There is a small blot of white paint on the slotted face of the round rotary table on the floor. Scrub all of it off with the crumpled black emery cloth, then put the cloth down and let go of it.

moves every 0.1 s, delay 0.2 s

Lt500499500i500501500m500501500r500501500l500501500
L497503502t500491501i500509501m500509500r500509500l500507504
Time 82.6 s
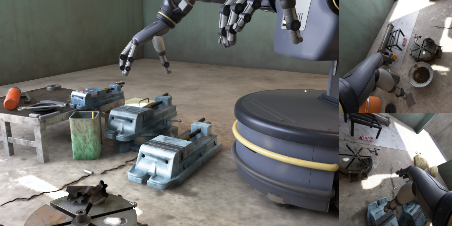C516 R488540481500600500402500479096t515488623i521606624m504606625r487607622l472604602e512480567 L538510382500600500598500521096t515512623i521394624m504394625r487393622l472396602e626506369

L491507505t500488501i500513501m500512500r500512500l500508504
L484511510t500487501i500513501m500512500r500512500
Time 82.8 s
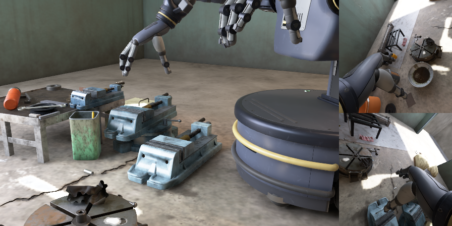C516 R488540481500600500402500479096t515488623i521606624m504606625r487607622l472604602e512480567 L537510382500600500598500521096t515509624i521398625m504397625r487396622l472398603e626505369

L478516513500501500500t500494500i500505500m500505500r500505500l500507503e490493497
L474520516t500496500i500503500m500505500r500505500e473517501
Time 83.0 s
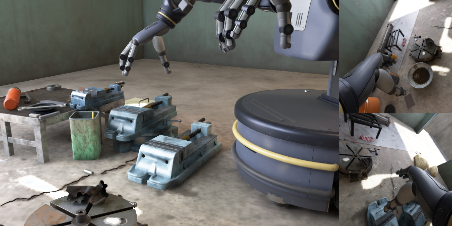C516 R488540481500600500402500479096t515488623i521606624m504606625r487607622l472604602e512480567 L534513384500600500598500521078t515500624i521408626m504406625r487405622l472404606e626501369

R500500500 L468524519t500495500i500502500m500502500e462531505
L465526522500501501500t500499500i500500499m500501500r500501500
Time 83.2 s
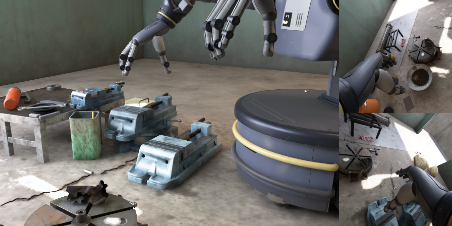C516 R488540481500600500402500479096t515488623i521606624m504606625r487607622l472604602e512480567 L529517387501600500598499520073t515497624i521410626m504408625r488408622l472407608e621504369

L464528522i500501500m500501500r500501500
L464528522500501500500t500501500
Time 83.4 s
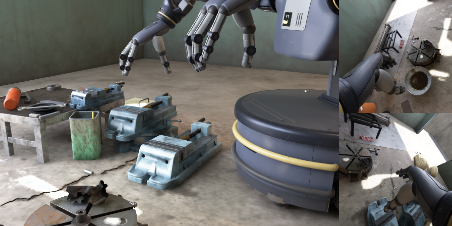C516 R488540481500600500402500479096t515488623i521606624m504606625r487607622l472604602e512480567 L521523392500600500598500519070t515495624i521411625m504409625r488410622l472408608e611511371

L464527522500501500500
L464527522500501501500
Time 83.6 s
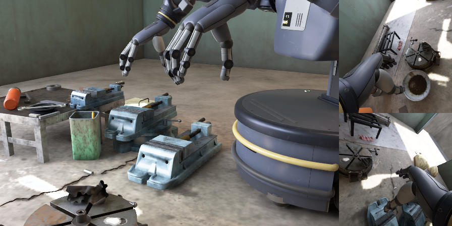C516 R488540481500600500402500479096t515488623i521606624m504606625r487607622l472604602e512480567 L513529397501600500598499519070t515496624i521411625m504410625r488410622l472408608e603517374

L464527522500501501500i500499500
L465528521
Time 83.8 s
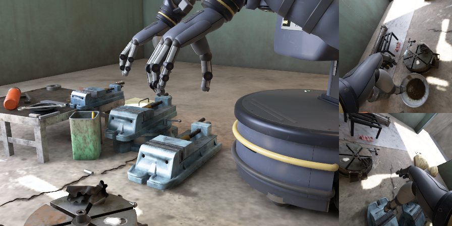C516 R488540481500600500402500479096t515488623i521606624m504606625r487607622l472604602e512480567 L505535402501600500598499518070t515496624i521411626m504410625r488410622l472408608e595522378

L465528521500501501500
L464528521500502501500
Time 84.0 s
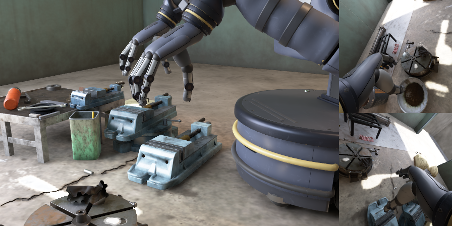C516 R488540481500600500402500479096t515488623i521606624m504606625r487607622l472604602e512480567 L497541407501600500599499517070t515496624i521411626m504410625r488410622l472408608e588526382

L464527521
L465527521
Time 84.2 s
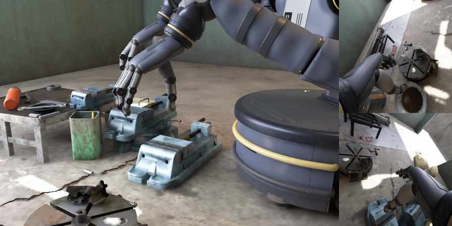C516 R488540481500600500402500479096t515488623i521606624m504606625r487607622l472604602e512480567 L489548412501600500599499515070t515496624i521410626m504410625r488410622l472408608e582529387

L465528521500501501500
L464528521
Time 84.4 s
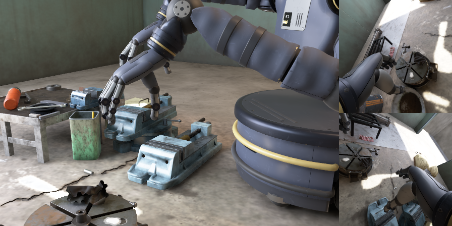C516 R488540481500600500402500479096t515488623i521606624m504606625r487607622l472604602e512480567 L481554417501600500599499515070t515496624i521410626m504410625r488410622l472408608e576531393

L464528521500501500500
L465529520
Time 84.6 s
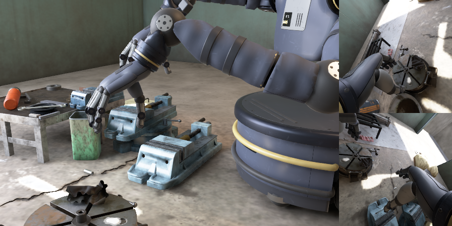C516 R488540481500600500402500479096t515488623i521606624m504606625r487607622l472604602e512480567 L473560422500600500599499514070t515496624i521410626m504410625r488410622l472408608e570533399

L468531518500501501500
L472533516
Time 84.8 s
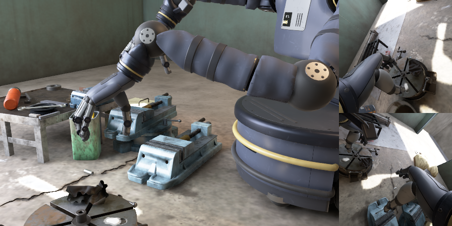C516 R488540481500600500402500479096t515488623i521606624m504606625r487607622l472604602e512480567 L465566426501600500599499513070t515496624i521410626m504410625r488410622l472408608e564533406

L478535513
L484535509
